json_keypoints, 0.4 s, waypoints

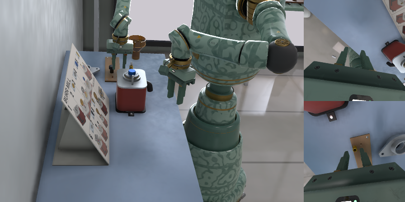R 422 -185 842, 1 1 -100, 97 -25 0, 33. L 375 318 985, 0 0 -100, 31 -95 0, 37. Base. Camera 878 1327 1677, -32 -78 -54, -94 33 8
{"right": {"points": [421.4, -185.4, 961.9, 396.3, -178.0, 841.8, 447.8, -191.1, 842.1]}, "left": {"points": [375.7, 318.0, 1104.8, 384.3, 290.9, 984.8, 366.7, 345.1, 984.8]}, "base": [0.0, 0.0, 0.000]}

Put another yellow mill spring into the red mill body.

{"right": {"points": [423.3, -185.9, 934.2, 397.7, -179.8, 814.2, 449.0, -193.3, 814.3]}, "left": {"points": [375.9, 318.4, 1104.5, 384.4, 291.3, 984.5, 366.8, 345.5, 984.5]}}
